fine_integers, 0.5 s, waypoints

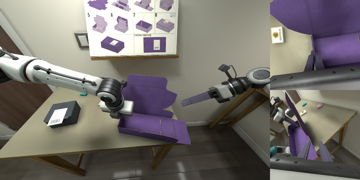R 503 -194 109, 5 73 -68, 75 -48 -46, 36. L 414 119 29, 25 -1 -97, -3 -100 0, 6. Base. Camera 154 13 460, 75 12 -65, 15 -99 0
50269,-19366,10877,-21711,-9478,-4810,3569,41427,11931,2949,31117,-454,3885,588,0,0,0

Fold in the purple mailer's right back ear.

50394,-17734,5020,-24884,-465,-3432,0,41411,11930,2942,31124,-456,3884,0,5,4,3
